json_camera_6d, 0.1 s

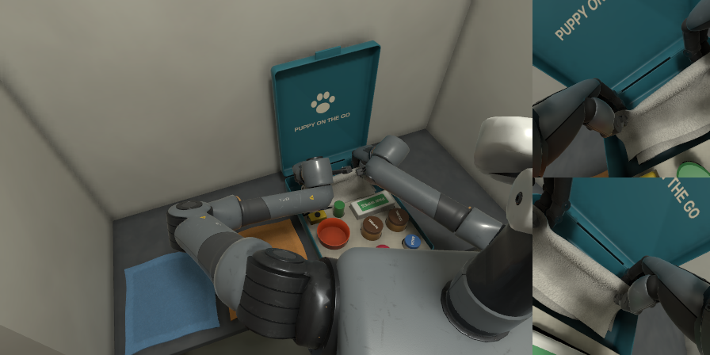R 312 -15 1113, 16 62 77, -32 -70 64, 1, tips 17 41 122, 25 59 124, 6 58 123, -14 42 57. L 139 27 1085, 13 63 77, 31 71 -63, 0, tips 18 -43 121, 25 -61 124, 6 -58 123, -14 -42 56. Base. Camera 930, -9 -64 -76
{"right": {"position": [0.312, -0.015, 1.113], "rotation": [-0.934, 0.345, -0.090, -0.321, -0.701, 0.637], "gripper": 0.001, "thumb": [0.017, 0.041, 0.122], "index": [0.025, 0.059, 0.124], "middle": [0.006, 0.058, 0.123], "ring": [-0.014, 0.042, 0.057]}, "left": {"position": [0.139, 0.027, 1.085], "rotation": [0.940, -0.326, 0.101, 0.314, 0.708, -0.633], "gripper": 0.000, "thumb": [0.018, -0.043, 0.121], "index": [0.025, -0.061, 0.124], "middle": [0.006, -0.058, 0.123], "ring": [-0.014, -0.042, 0.056]}, "base": [0.000, 0.000, 0.000]}

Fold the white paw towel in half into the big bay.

{"right": {"position": [0.312, -0.014, 1.115], "rotation": [-0.935, 0.341, -0.099, -0.318, -0.683, 0.657], "gripper": 0.000, "thumb": [0.019, 0.058, 0.115], "index": [0.024, 0.048, 0.120], "middle": [0.006, 0.050, 0.120], "ring": [-0.013, 0.042, 0.057]}, "left": {"position": [0.139, 0.028, 1.087], "rotation": [0.940, -0.326, 0.102, 0.312, 0.696, -0.646], "gripper": 0.000, "thumb": [0.020, -0.059, 0.113], "index": [0.024, -0.049, 0.120], "middle": [0.006, -0.049, 0.119], "ring": [-0.013, -0.043, 0.056]}, "base": [0.000, 0.000, 0.000]}
